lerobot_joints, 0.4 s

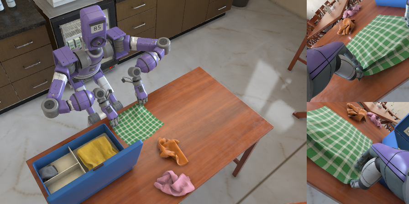R joints 113 49 -88 134 40 -84 82, 473 -103 15, 1 0 -100, 100 8 1, 33, tips 15 20 124, 21 68 125, 4 68 125, -12 69 121. L joints 132 51 -102 136 50 -76 84, 470 110 48, 0 0 -100, -99 13 0, 0, tips 16 -38 125, 21 -53 126, 3 -49 127, -13 -47 121. Torso joints 261. Base. Camera 1441 -579 1486, -49 41 -77, 61 79 3
{"right_j1.pos": 112.6, "right_j2.pos": 49.4, "right_j3.pos": -88.4, "right_j4.pos": 134.3, "right_j5.pos": 40.0, "right_j6.pos": -83.9, "right_j7.pos": 82.2, "right_grip.pos": 34, "right_thumb_x.pos": 14.6, "right_thumb_y.pos": 20.2, "right_thumb_z.pos": 124.3, "right_index_x.pos": 21.0, "right_index_y.pos": 68.0, "right_index_z.pos": 125.5, "right_middle_x.pos": 4.1, "right_middle_y.pos": 68.0, "right_middle_z.pos": 125.2, "right_ring_x.pos": -12.4, "right_ring_y.pos": 68.6, "right_ring_z.pos": 121.4, "left_j1.pos": 132.0, "left_j2.pos": 51.4, "left_j3.pos": -102.1, "left_j4.pos": 135.8, "left_j5.pos": 49.7, "left_j6.pos": -76.0, "left_j7.pos": 84.3, "left_grip.pos": 0, "left_thumb_x.pos": 16.5, "left_thumb_y.pos": -38.2, "left_thumb_z.pos": 125.1, "left_index_x.pos": 21.0, "left_index_y.pos": -53.2, "left_index_z.pos": 126.3, "left_middle_x.pos": 3.4, "left_middle_y.pos": -48.6, "left_middle_z.pos": 126.5, "left_ring_x.pos": -12.6, "left_ring_y.pos": -47.0, "left_ring_z.pos": 121.5, "t1.pos": 261.2, "forward.pos": 0.0, "left.pos": 0.0, "turn_left.pos": 0.0}

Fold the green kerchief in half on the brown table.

{"right_j1.pos": 112.5, "right_j2.pos": 49.4, "right_j3.pos": -88.4, "right_j4.pos": 133.7, "right_j5.pos": 39.8, "right_j6.pos": -83.5, "right_j7.pos": 81.9, "right_grip.pos": 20, "right_thumb_x.pos": 14.5, "right_thumb_y.pos": 26.8, "right_thumb_z.pos": 124.4, "right_index_x.pos": 21.0, "right_index_y.pos": 60.1, "right_index_z.pos": 125.5, "right_middle_x.pos": 4.1, "right_middle_y.pos": 60.0, "right_middle_z.pos": 125.2, "right_ring_x.pos": -12.4, "right_ring_y.pos": 60.5, "right_ring_z.pos": 121.4, "left_j1.pos": 132.0, "left_j2.pos": 51.4, "left_j3.pos": -102.1, "left_j4.pos": 135.8, "left_j5.pos": 49.8, "left_j6.pos": -76.0, "left_j7.pos": 84.3, "left_grip.pos": 0, "left_thumb_x.pos": 16.1, "left_thumb_y.pos": -51.6, "left_thumb_z.pos": 120.7, "left_index_x.pos": 20.8, "left_index_y.pos": -45.4, "left_index_z.pos": 123.2, "left_middle_x.pos": 3.8, "left_middle_y.pos": -43.7, "left_middle_z.pos": 123.4, "left_ring_x.pos": -12.6, "left_ring_y.pos": -47.1, "left_ring_z.pos": 121.1, "t1.pos": 261.1, "forward.pos": 0.1, "left.pos": -0.2, "turn_left.pos": 0.0}
